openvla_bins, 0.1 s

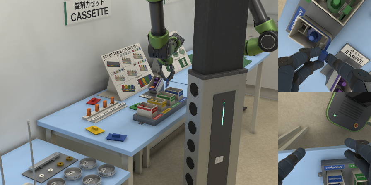R 398 -49 2168, -1 94 34, -55 28 -79, 68, tips 0 -43 145, 12 42 147, -12 42 147. L 163 -84 2275, 9 92 38, -99 7 8, 2, tips 0 9 146, 12 -14 146, -12 -7 146. Base. Camera 860, 0 -94 -35

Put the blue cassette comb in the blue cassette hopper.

128 128 128 128 128 128 138 128 128 128 128 128 128 128 128 128 131 129 129 127 134 131 0 128 128 128 128 128 128 128 128 128 128 128 128
